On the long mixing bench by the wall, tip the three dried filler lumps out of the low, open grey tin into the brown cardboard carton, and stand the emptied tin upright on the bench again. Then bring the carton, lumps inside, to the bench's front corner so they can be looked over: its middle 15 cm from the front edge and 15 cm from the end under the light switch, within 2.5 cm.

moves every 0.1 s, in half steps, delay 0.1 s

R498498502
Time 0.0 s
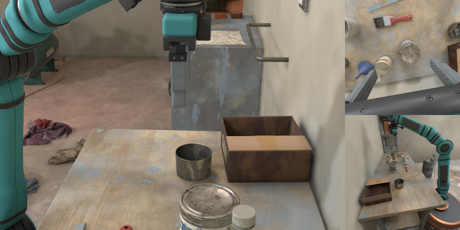C524 R503567420500600500509500600110

R498500508500500498500
R497506516500500496500
R495518536498500492500
R492534554498500488500
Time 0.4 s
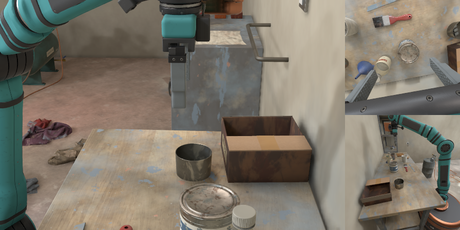C524 R503568422502600500509500600110

R491546576499500484500
R489556590499500480500
R491564600497500476500
R490568604497500474500
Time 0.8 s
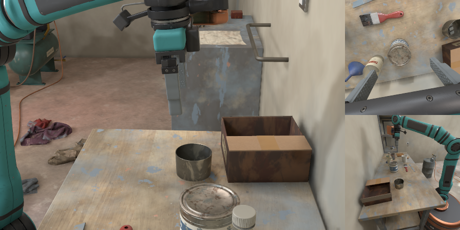C524 R502578436513599499509500600110

R488568604497500474500
R488566604499500476500
R490566604499500476500
R490566604499500476500
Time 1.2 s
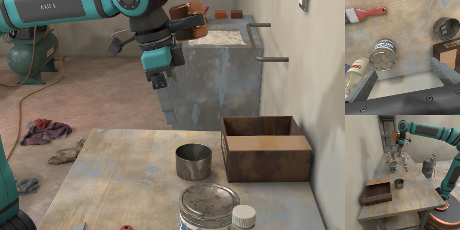C524 R500591455527596497509500600110

R490566602499500474500
R488566602499500474500
R488566602499500474500
R488566604499500476500
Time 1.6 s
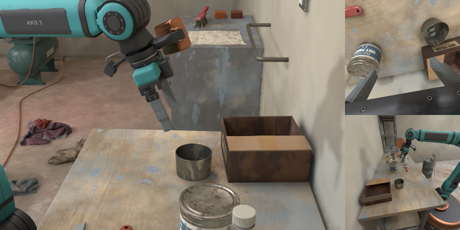C524 R498603473542591496509500600110

R492568602499498476500
R495570600499498476500
R501576594499500476500
R507580588499500476500
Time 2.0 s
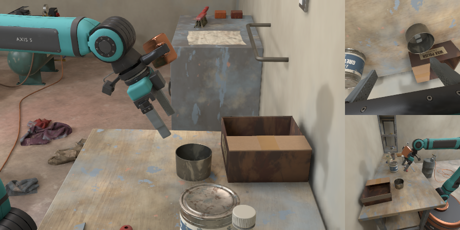C524 R498616490554584495509500600110

R517582573499500476500
R526578555499498478500
R529562533499500484500
R526544515498500490500
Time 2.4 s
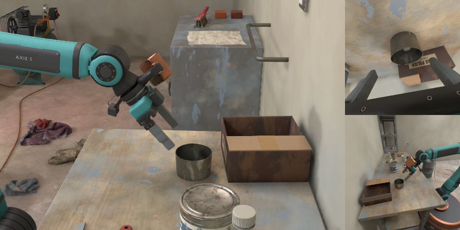C524 R501630501565576494509500600110

R516522505500500494500
R506508500
hold
hold
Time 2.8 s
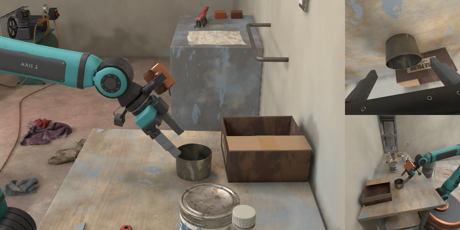C524 R504634502567574494509500600110

hold
hold
R498496500
hold
R496496500
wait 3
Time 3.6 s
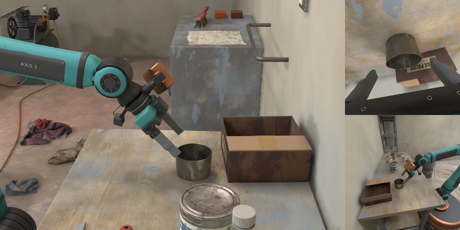C524 R503633502567574494509500600110

R500498500
R504504500
R510514500
R520530499
R532546499
R540556499
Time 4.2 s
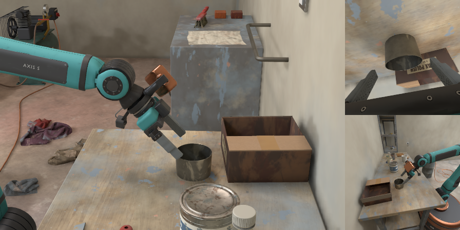C524 R506637502567574494509500600110

R544560500
R536552497
R528540497
R514522498
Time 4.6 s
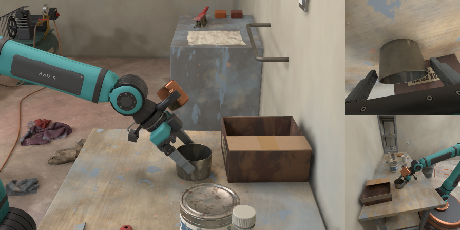C524 R514647501566574494509500600110

R506508500500498498460
R500500500500498500460
R498496500500500500460
R498496500500500500490
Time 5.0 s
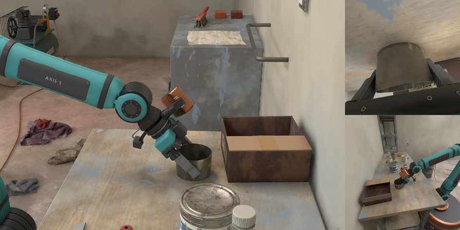C524 R515649501567574495508500600091

R498492500500500500490
R498470500500500500490
R498440502502500500500
R500406506512504500500
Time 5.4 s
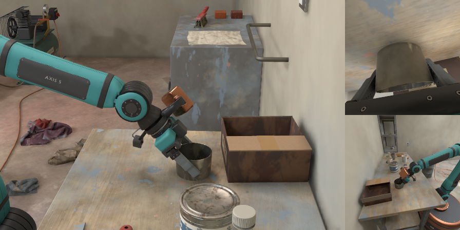C524 R515647501567574494508500600090

R506388510524508501500
R521384521538512503500
R539392535546512504500
R560414554550514504500
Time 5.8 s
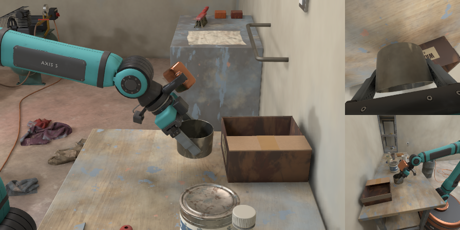C524 R517628504565576503514484598090

R578436567550514504500
R589460575550514504500
R597476577550514502500
R597486579552514502500
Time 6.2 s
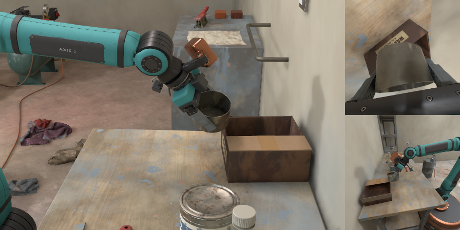C524 R531618515564574520523456587090

R597488579552514502500
R597488579552514504500
R597488577550514504500
R594488573548514502500
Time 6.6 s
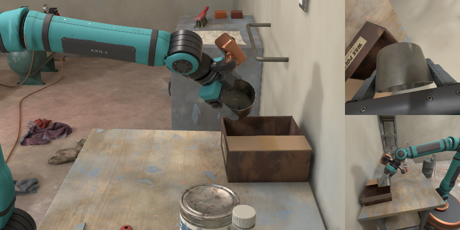C524 R549616530565567537532433567090

R584488567544512502500
R562490550534510501500
R543492534522506501500
R519496517512504498500
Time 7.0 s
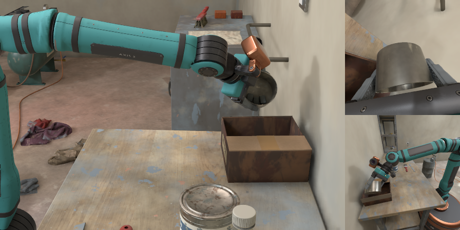C524 R563614541566558548537419546090

hold
hold
R498496498500500500500
hold
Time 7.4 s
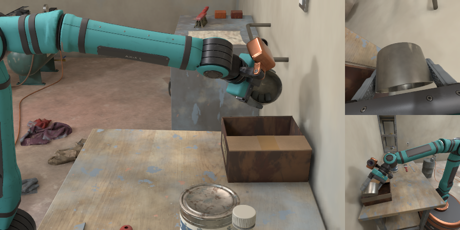C524 R565614542567556549537417542090

R498498500
R498498500502500500500
R498496498510504500500
R500496494522506501500
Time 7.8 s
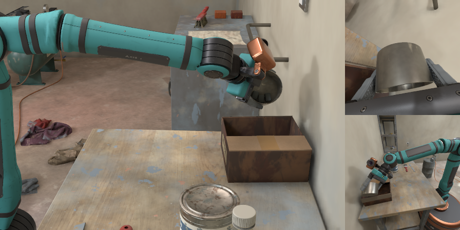C524 R565614542567556549538417542090

R500496490536510503500
R500494486548514504500
R501492484556516504500
R501488482558516504500
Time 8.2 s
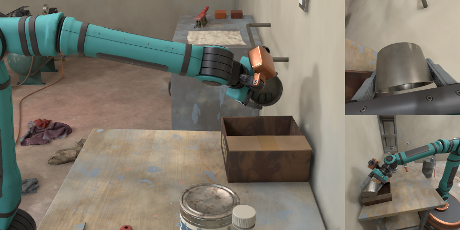C524 R566614540569545556542411520090

R501486482556516504500
R499484482552514506500
R497484484546514504500
R497484484542512503500
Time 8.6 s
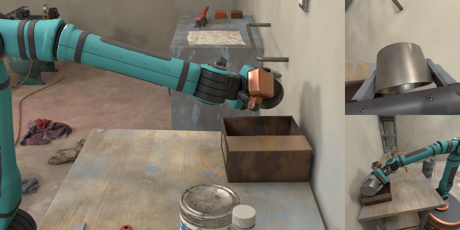C524 R566612537574527562545412485090

R497484484538512503500
R496484486536510503500
R496482486536510503500
R496482486534510501500
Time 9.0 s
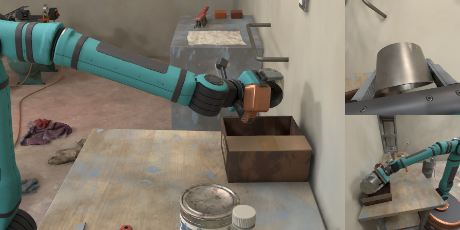C524 R566609535578514561545420461090

R496482486534510503500
R494482486534510503500
R495478484534510503500
R495480484532510501500
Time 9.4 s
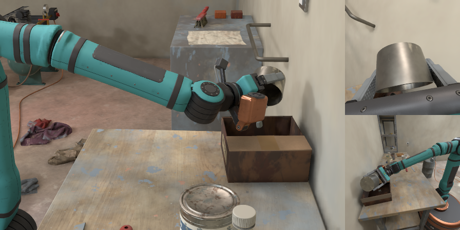C524 R565606532581503558544431442090

R494482486526508501500
R494486490520506501500
R496488494512504500500
R498494498506502500500
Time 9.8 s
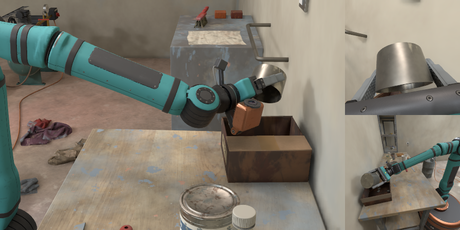C524 R565604530584495554541441430090

R498496500
hold
R498500502494498500500
R500506506486496500500
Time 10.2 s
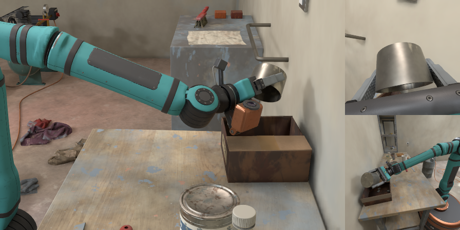C524 R565604529584495554541442430090

R502514514472492497500
R503520522458488497500
R503524526446484494500
R503526528440482496500
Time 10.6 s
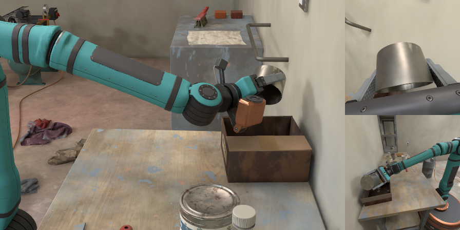C524 R565607533581506559544427447090

R501524526438482494500
R499522524438482494500
R493518518438482494500
R482516507436482496500
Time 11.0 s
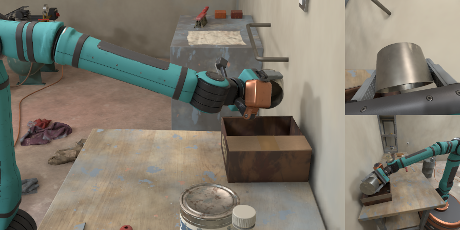C524 R566612537574526561545412484090

R455512476436482496500
R428510445436484496500
R409510423436484498500
R405510419436484498500
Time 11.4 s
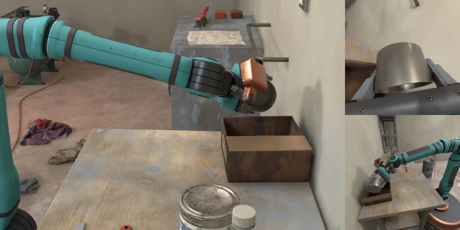C524 R555614530569547554541412524090

R405512417436484498500
R407512417436484498500
R405510417434484498500
R407510417434484498500
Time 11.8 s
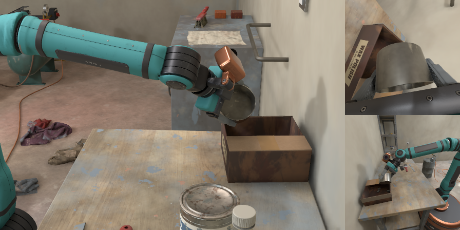C524 R539617515566565539535428560090

R407512417436486498500
R407518417436486498500
R413534421436486498500
R420552427434484498500
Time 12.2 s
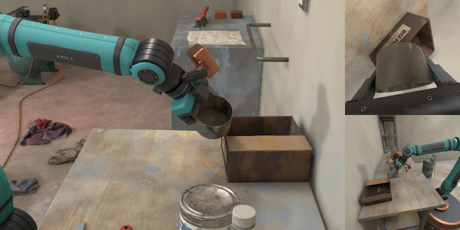C524 R523620500565574517527457586090

R438578440436484498500
R456596454438484498500
R475606473450488498500
R488604488464492499500
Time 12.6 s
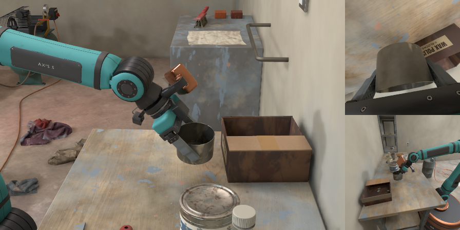C524 R515636491566575495517492598090

R494588496480496499500
R496566500
R496536500
hold
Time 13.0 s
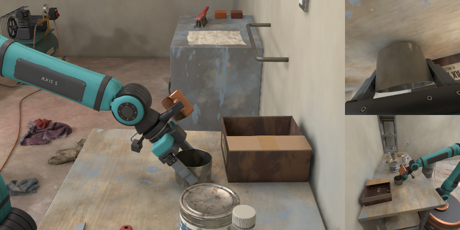C524 R514649490566574489516500599090

hold
hold
R500498500500500500519
hold
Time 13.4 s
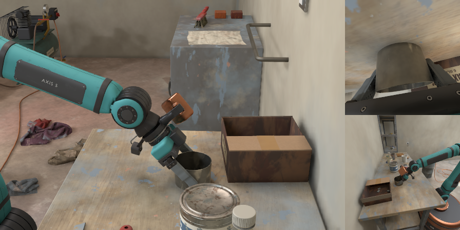C524 R514650490566574489516500599100

hold
hold
R498492500
R496468502
R494436504
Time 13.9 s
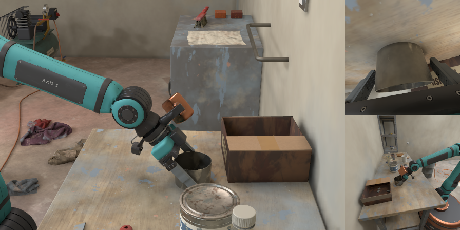C524 R514648490566574489516500599109

R500402512500498500500
R509384524500496500493
R530388547500494500500
R548406570500494500473
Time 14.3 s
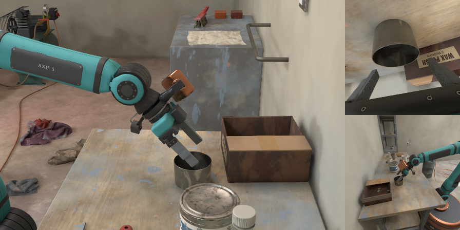C524 R516630494566574491514500599102

R567436588500492500500
R577460599500492500467
R584482603502490500500
R586490605502492500486
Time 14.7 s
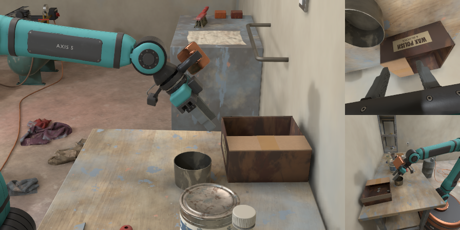C524 R529621511566575493509501600049

R586494605502490500500
R584496603500490500500
R581502595500492500500
R575508585500492500500
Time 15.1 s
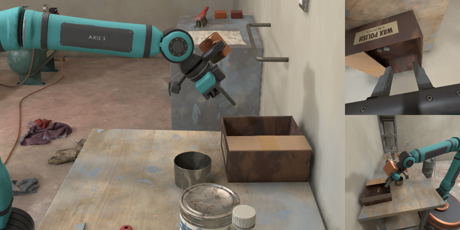C524 R544621529566575497504501600042

R558514560
R539514535
R518510513502498500500
hold
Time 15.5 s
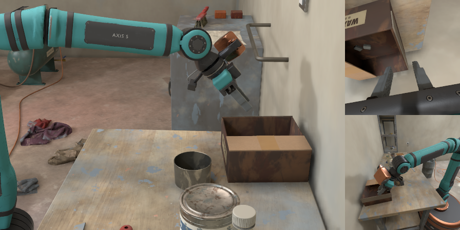C524 R553624537565576498502500600042

hold
hold
hold
R502504498
R506512498
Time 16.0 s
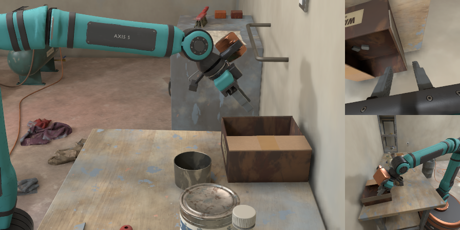C524 R553624537565576499501500600042

R516528499
R524540499
R530550499
R532550499
